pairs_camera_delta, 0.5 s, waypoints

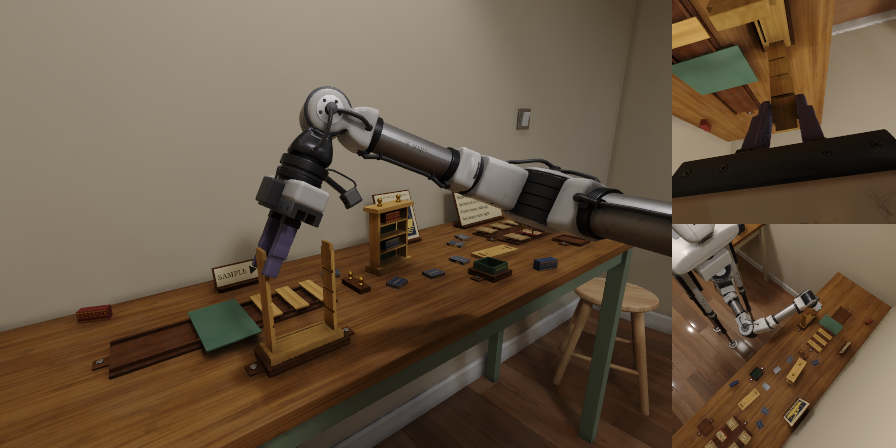R -97 56 462, -36 93 -2, 54 19 -82, 29. Base. Camera 1142, -4 -97 -25

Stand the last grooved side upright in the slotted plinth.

position x=+1 y=+6 z=+1 grip=-29 | base forward=+0 left=+0 turn_left=+0.0
